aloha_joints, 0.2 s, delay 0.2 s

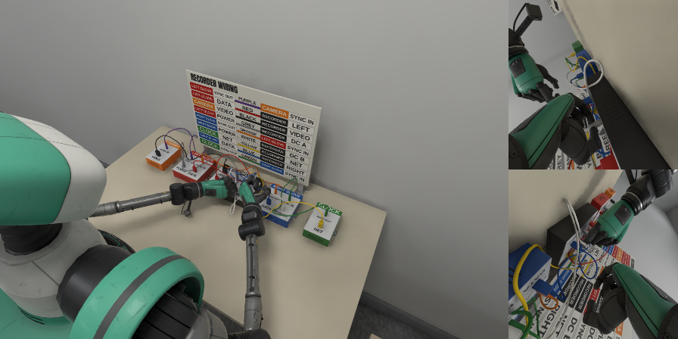R joints 15 23 -33 94 0 -5 -61, 598 -85 146, 99 -13 -7, 13 99 0, 11, tips 17 29 107, 17 66 108, 6 43 74, -10 40 66, -21 39 60. L joints 25 24 -45 78 -34 4 -15, 609 60 69, 98 2 -22, -2 100 -1, 1, tips 18 -35 106, 18 -56 108, 7 -46 62, -10 -43 56, -22 -42 51. Torso joints 318. Base. Camera -26 -421 917, 61 36 -70, 50 -87 -1
[0.432, 0.425, -0.782, 1.353, -0.598, 0.064, -0.265, 0.01, 0.018, -0.035, 0.106, 0.018, -0.056, 0.108, 0.007, -0.046, 0.062, -0.010, -0.043, 0.056, -0.022, -0.042, 0.051, 0.259, 0.409, -0.573, 1.635, 0.001, -0.083, -1.073, 0.12, 0.017, 0.029, 0.107, 0.017, 0.066, 0.108, 0.006, 0.043, 0.074, -0.010, 0.040, 0.066, -0.021, 0.039, 0.060, 0.318, 0.000, 0.000, 0.000]

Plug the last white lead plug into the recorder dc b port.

[0.431, 0.423, -0.782, 1.349, -0.599, 0.065, -0.266, 0.00, 0.020, -0.045, 0.101, 0.020, -0.045, 0.101, 0.007, -0.045, 0.062, -0.010, -0.043, 0.055, -0.022, -0.042, 0.051, 0.260, 0.408, -0.573, 1.633, 0.002, -0.082, -1.072, 0.11, 0.017, 0.029, 0.107, 0.017, 0.065, 0.108, 0.006, 0.043, 0.074, -0.010, 0.040, 0.066, -0.021, 0.039, 0.060, 0.318, 0.000, 0.000, 0.000]
